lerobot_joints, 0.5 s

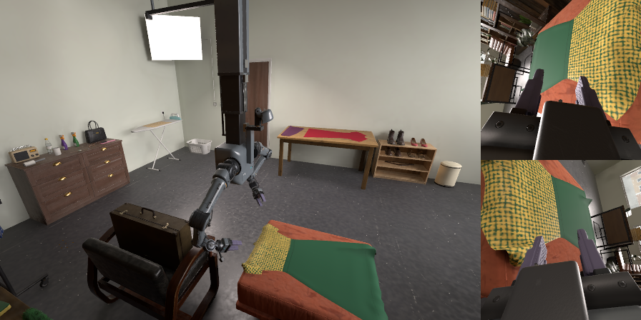R joints 3 69 -114 98 66 26 -29, 125 -288 247, 65 67 -35, 48 0 88, 48. L joints 12 70 -122 116 61 16 -43, 132 210 289, 64 -67 -38, -50 1 -87, 50. Torso joints 359. Base. Camera 616 -1323 1314, -38 85 -37, 92 40 -2
{"right_j1.pos": 3.0, "right_j2.pos": 69.4, "right_j3.pos": -113.7, "right_j4.pos": 98.5, "right_j5.pos": 66.2, "right_j6.pos": 26.5, "right_j7.pos": -28.9, "right_grip.pos": 51, "left_j1.pos": 11.9, "left_j2.pos": 69.9, "left_j3.pos": -122.5, "left_j4.pos": 115.8, "left_j5.pos": 60.9, "left_j6.pos": 16.5, "left_j7.pos": -42.5, "left_grip.pos": 53, "t1.pos": 359.4, "forward.pos": 0.0, "left.pos": 0.0, "turn_left.pos": 0.0}

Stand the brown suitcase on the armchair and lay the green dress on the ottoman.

{"right_j1.pos": -12.6, "right_j2.pos": 50.6, "right_j3.pos": -93.1, "right_j4.pos": 64.1, "right_j5.pos": 70.6, "right_j6.pos": 36.6, "right_j7.pos": -15.9, "right_grip.pos": 41, "left_j1.pos": 12.0, "left_j2.pos": 70.0, "left_j3.pos": -122.5, "left_j4.pos": 115.9, "left_j5.pos": 60.8, "left_j6.pos": 16.5, "left_j7.pos": -42.5, "left_grip.pos": 53, "t1.pos": 359.2, "forward.pos": -0.1, "left.pos": 0.1, "turn_left.pos": 0.0}
